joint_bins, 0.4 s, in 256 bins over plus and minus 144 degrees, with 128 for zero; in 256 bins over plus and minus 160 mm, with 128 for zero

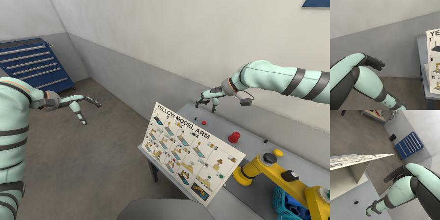R joints 88 76 -76 108 128 -57 -9, 472 -163 299, 4 1 -100, 35 94 3, 41, tips 13 2 106, 13 74 105, 5 36 63. L joints 23 49 20 122 114 -121 75, 420 309 309, -3 -42 -91, -100 9 0, 81, tips 13 10 103, 18 -89 104, 3 -90 105. Torso joints 299. Base. Head 2 40. Camera 115 3 631, 72 2 -70, 3 -100 0

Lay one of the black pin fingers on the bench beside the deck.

128 121 123 116 118 134 132 72 128 137 128 128 119 128 128 128 128 128 128 128 128 128 128 128 255 128 128 128 128 128 128 128 128 128 128 128 128 128 128 128
